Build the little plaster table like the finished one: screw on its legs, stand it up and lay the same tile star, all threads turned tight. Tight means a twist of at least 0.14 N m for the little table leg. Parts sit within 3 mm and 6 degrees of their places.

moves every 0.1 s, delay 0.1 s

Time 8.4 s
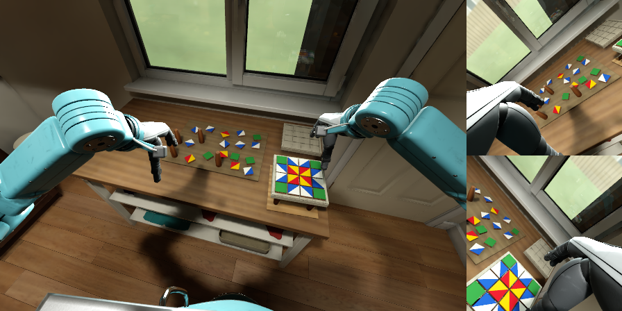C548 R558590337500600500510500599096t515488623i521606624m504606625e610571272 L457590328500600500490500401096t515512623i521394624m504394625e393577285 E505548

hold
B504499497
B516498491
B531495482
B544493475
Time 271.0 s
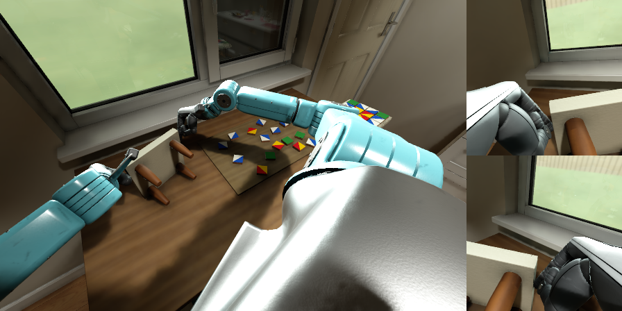C547 R456603370458584466431495572000t521544580i518545624m506544574e561570344 L427604328516584551593504464000t521456580i517451625m506457574e413564227 E443547

Ri501493497
Li502509497
hold
R498501489i501493497 L513500504i502509496
R501502486i501494498 L517500502i501507497
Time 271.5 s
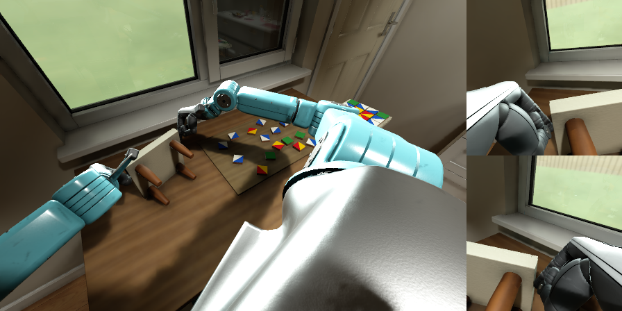C547 R456604370459584466431495572000t521544580i517546624m506544574e562570344 L427604328516584551593504464000t521456580i517452624m506457574e414564227 E443547

R504502484 L520501500i501507497
R505502484i501495498 L521501499
R504501487 L517500499
R502500493 L510500499
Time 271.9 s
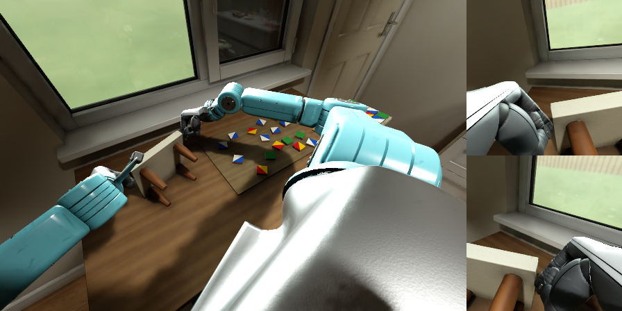C547 R459604368458584466431495572000t521544580i517548625m506544574e566567343 L430604326516584552593505464000t521456580i517452625m506457574e413565226 E443547

R502499500 L504499496e495499495
R504499507i501493497 L499500491e492498491
R502512510i501494498 L493512493i501506498e495505491
R497530510i500502501 L489530499i500498501e501514493
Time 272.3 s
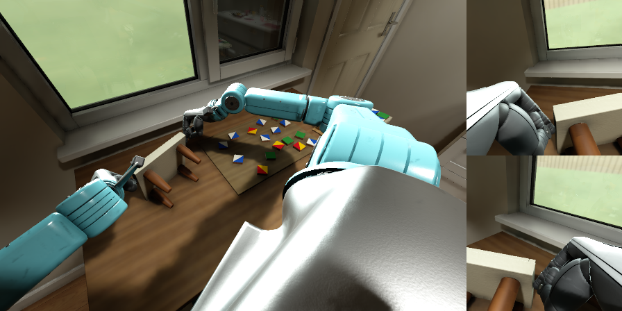C547 R461604368458583464430496572000t521544580i518542622m506544574e567565343 L431604324518583552593504462000t521456580i518458622m506457574e412565224 E443547

R492539508i499505502 L489539504i499495502e506517497
R492536507 L491536505e508515499
R495524503i499503501 L495524502i499496501e506510499
R498510501
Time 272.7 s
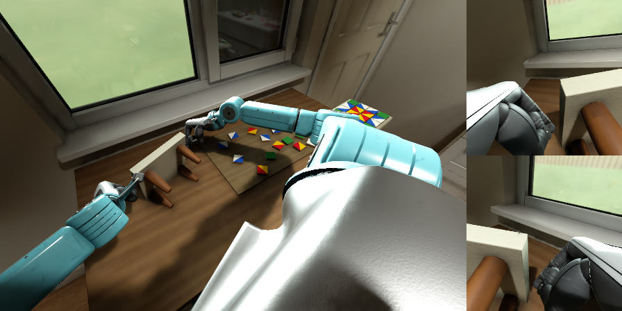C547 R459618372458583464430496571000t521544580i518546624m506544574e562575341 L427618324518583552593504462000t521456580i518455624m506457574e414571222 E443547

hold
hold
R500501497 L503500503
R499501493 L506501506501499500500
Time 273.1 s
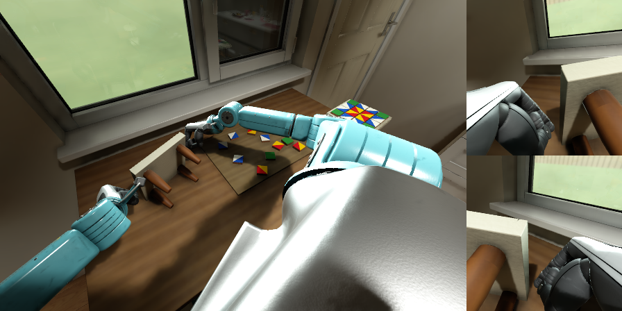C547 R458620372458583464430496572000t521544580i517547624m506544574e561577341 L427621324518583552593504462000t521456580i517452624m506457574e414572222 E443547

R496501490 L507501509
R494500490 L506500509
R494500492 L506500508i499496502
R495499491 L508499508
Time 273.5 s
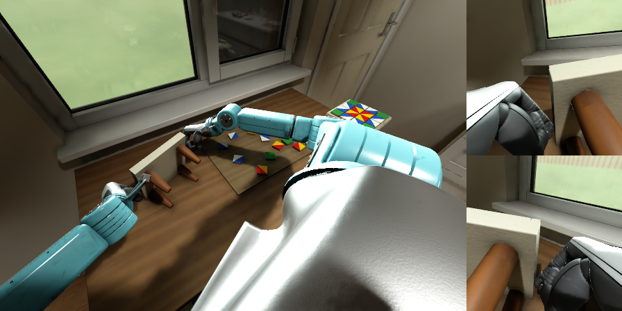C547 R457621370458584465431495572000t521544580i517548625m506544574e561577340 L428621327517583553593504464000t521456580i517452624m506457574e417573225 E443547

R497494489 L510493506
R500487488i501496499 L512487503i500502500
R503482488 L516481501i501507498e497491503
R506481488i501494498 L518479498i502511497
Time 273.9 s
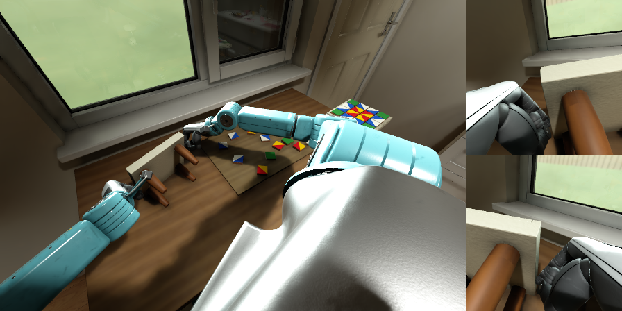C547 R458618368458584465431496572000t521544580i516554626m506544574e563575340 L429619327516584552594504465000t521456580i515440628m506457574e417572226 E443547

R510485485i501493498 L521482497
R513488483 L524486495i502510497
R516492480i502491498 L527490493i502510497
R517496478i502490497 L530494491i502510497
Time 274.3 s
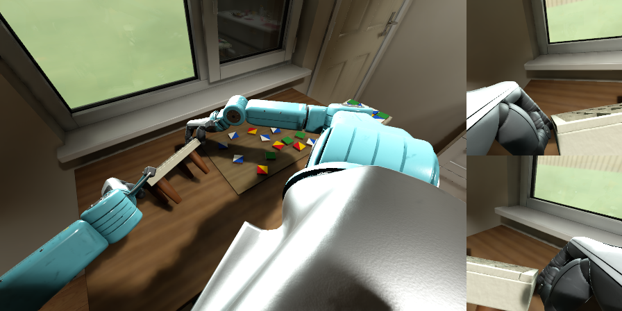C547 R463612365458584466431495572000t521544580i516556627m506544574e569568341 L434612324515584552594505465000t521456580i517448626m506457574e415570225 E443547

R519500476i502489497 L532498490i502509497
R520502476i502488496 L533501490i502509497e510516499
R520504476i502488496 L533503491e511517500
R520506476i502487495 L533505491e511515501
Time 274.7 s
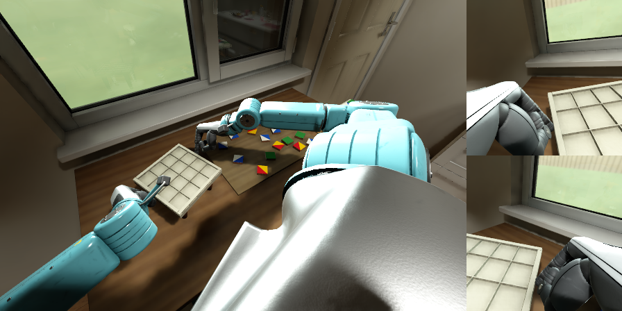C547 R472612359458584466431495573000t521544580i517552626m506544574e579565336 L443612317515584552594505465000t521456580i517451625m506457574e417574224 E443547

R518508477i502487495 L531505492502503499500i502509496e513517500
R514507479i502488495 L527504495e514519498
R506504484 L520502500i502510496e511514500
Ri502489496 Li501511496
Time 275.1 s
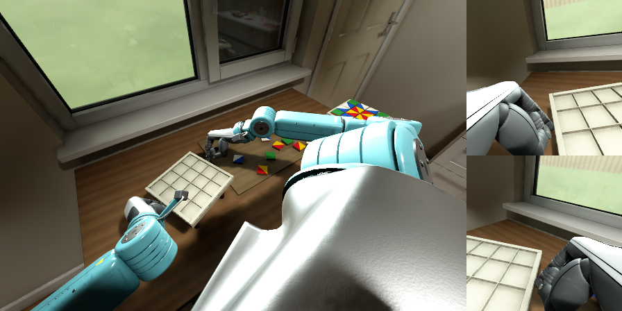C547 R481614353458584466431495573000t521544580i517548624m506544574e586569326 L452615311515584552594505465000t521456580i517450625m506457574e420581222 E443547

R496503490 L511501506i502514495
Li502512495
Ri502491496 Li502512495
Li502512495
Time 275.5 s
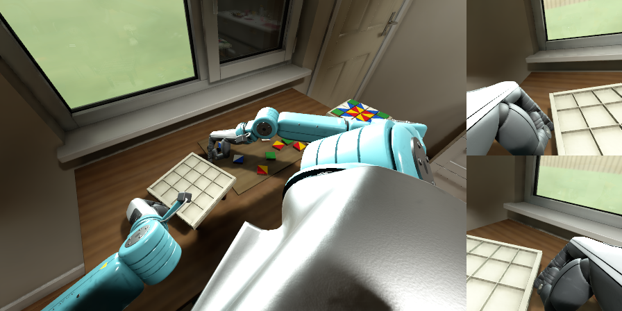C547 R482614353458584466431495572000t521544580i517546624m506544574e587569326 L453614311515584553594505465000t521456580i517451625m506457574e421582222 E443547

R496502491i501492497 L509500506
R497502493 L508500504i502513495
R500502496i501493497 L506500500
R504502502i501494498 L502500495
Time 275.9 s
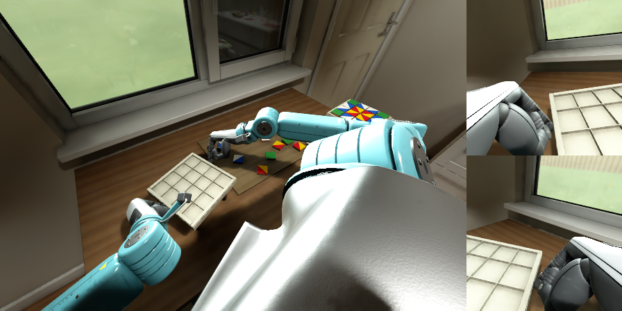C547 R482614353458584465431495572000t521544580i518545624m506544574e587569326 L453614311515584553593505465000t521456580i517451625m506457574e421582222 E443547

R506498507 L498496491i502510496
R505488508 L495487492i501506497
R503479505i499504501e503492501 L496479495i499497501
R505477507i499505502 L495477493i499494503
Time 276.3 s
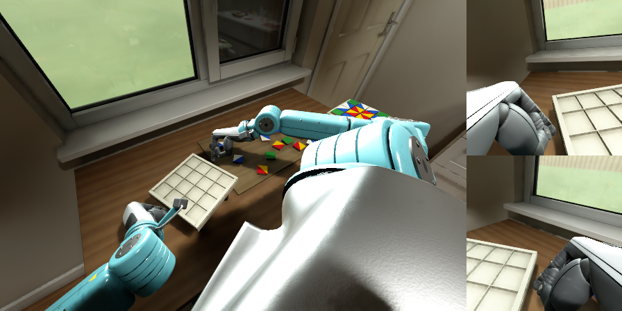C547 R484612355458583464430496572000t521543580i518542623m506544574e588568325 L452612308517583553593505463000t521457580i519460621m506457574e419582219 E443547

R508480510i499505502 L493480489i499493503e489490495
R506488508i500502501 L494488492
Ri500501500 Li500498501
Ri500501500
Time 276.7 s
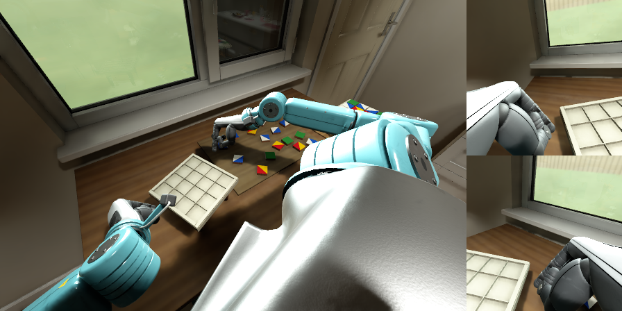C547 R486604358458583464430496572000t521544580i517547624m506544574e589566325 L450604305517583553593505463000t521456580i518453624m506457574e415579218 E443547

R500500500
Ri500499500
R499500500 L499500499
R497500499i500499500 L497500499 B498498500
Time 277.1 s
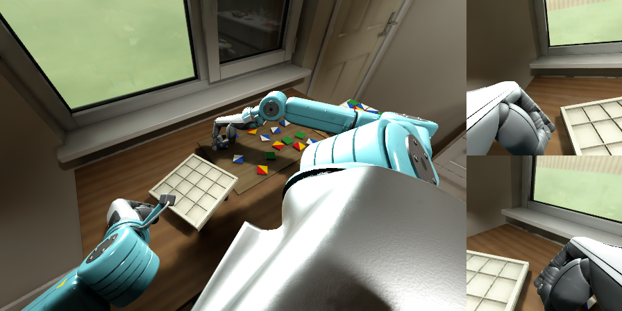C547 R486604358458583464430496572000t521544580i517548624m506544574e589566325 L450604305517583553593505463000t521456580i518453624m506457574e415579218 E443547

R495500498i500501500 L494500498 B497496500
R493500497 L493500498 B496494500
R491500497 L491500497 B494492500
R489500496 L489500496 B493491500
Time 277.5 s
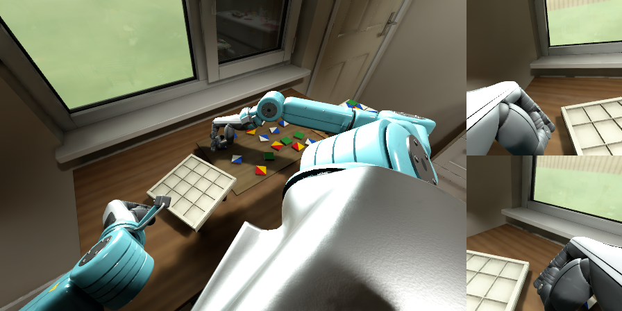C547 R484604357458583464430496572000t521544580i518546624m506544574e588565327 L448604304517583553593505463000t521456580i518453624m506457574e414578216 E443547

R488500495i500502501 L489499495 B492490500
R486500494 L487500495 B492488500
R485500495 L485500494 B491488500
R486500495i499501500 L485500495 B491488500
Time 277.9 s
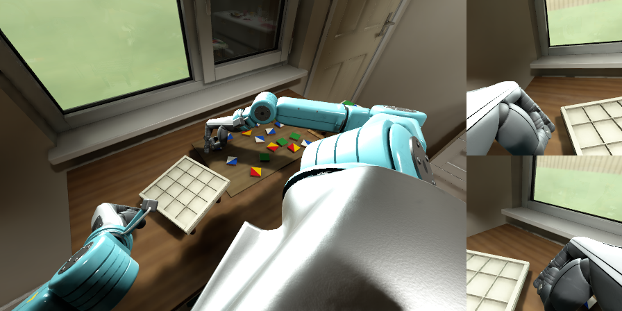C547 R479604355458583464430496572000t521544580i518547624m506544574e585564331 L443604302517583553593504463000t521456580i518453624m506457574e411578213 E443547

R486500494 L485500494e491495489 B491488500
R486500494 L486500494e492494489 B492488500
R487500496 L487500495 B492489500
R488500496 L488500495 B493490500
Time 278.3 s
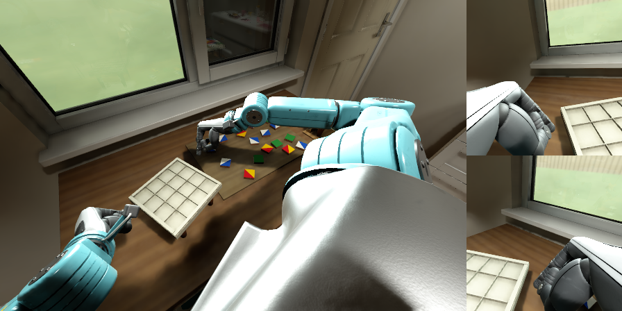C547 R473605353458583464430496572000t521544580i518546624m506544574e581561335 L437604300517583553593505463000t521456580i518453624m506457574e407576207 E443547

R489500496 L490501495 B493491500
R491500496 L491500497 B495493500
R494500497 L493500498 B496495500
R495500498 L495500498 B497497500
